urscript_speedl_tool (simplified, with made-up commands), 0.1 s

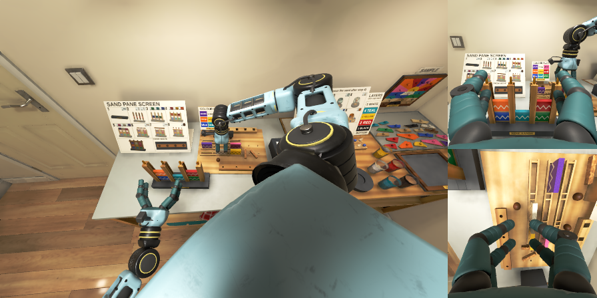R -10 624 444, 0 100 6, 0 -6 100, 22, tips 19 -19 131, 19 19 131, -19 20 131, -19 -19 131. L -224 511 197, 1 -8 100, 100 0 -1, 110, tips 19 63 131, 19 -63 131, -19 -63 131, -19 63 131. Base. Head -49 55. Camera 760, 0 82 57, 100 0 0

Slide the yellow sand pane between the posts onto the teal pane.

right: speedl(in_tool([-0.145, 0.064, 0.104, 0.00, 0.00, 0.00]), a=5)
right: rq_move(204)
right: set_thumb([0.000, 0.000, 0.000])
right: set_index([0.000, 0.000, 0.000])
right: set_middle([0.000, 0.000, 0.000])
right: set_ring([0.000, 0.000, 0.000])
left: speedl(in_tool([0.000, 0.000, 0.000, 0.00, 0.00, 0.00]), a=5)
left: rq_move(5)
left: set_thumb([0.000, 0.000, 0.000])
left: set_index([0.000, 0.000, 0.000])
left: set_middle([0.000, 0.000, 0.000])
left: set_ring([0.000, 0.000, 0.000])
set_base([0.000, 0.000, 0.00])
set_head([0.00, 0.00])
